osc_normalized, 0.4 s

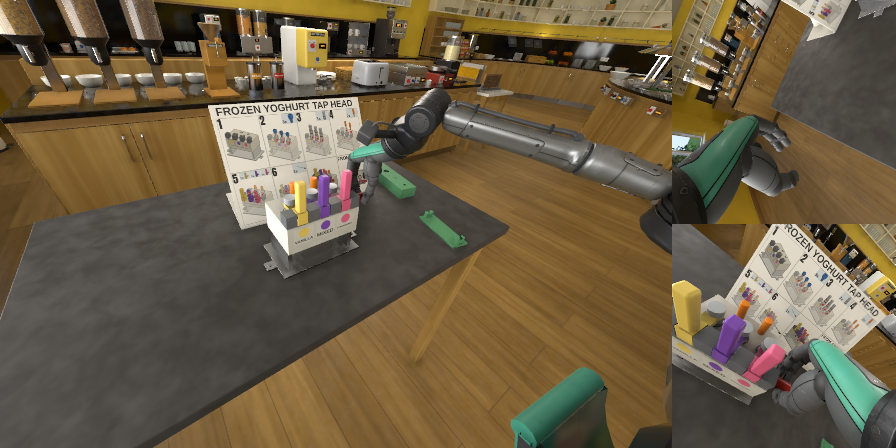R 561 -312 143, 0 3 -100, 99 15 0, 16, tips 14 29 125, 22 60 125, 5 60 125, -10 43 56, -22 42 50. L 395 366 217, 10 24 -96, -95 32 -2, 38, tips 15 -20 124, 24 -73 125, 6 -73 126, -10 -40 66, -21 -39 59. Base. Head -26 30. Camera 150 -40 433, 70 -37 -61, -43 -90 7

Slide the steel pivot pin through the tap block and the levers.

[0.002, 0.000, -0.001, 0.000, 0.000, 0.000, 0.30, 0.004, -0.057, 0.001, 0.005, 0.083, 0.000, 0.000, 0.067, 0.000, 0.001, -0.003, 0.015, 0.002, -0.008, 0.028, 0.000, 0.000, 0.000, 0.000, 0.000, 0.000, 0.21, 0.000, 0.000, 0.000, 0.000, 0.000, 0.000, 0.000, 0.000, 0.000, 0.000, 0.000, 0.000, 0.000, 0.000, 0.000, 0.000, 0.000, 0.000, 0.000, 0.000]
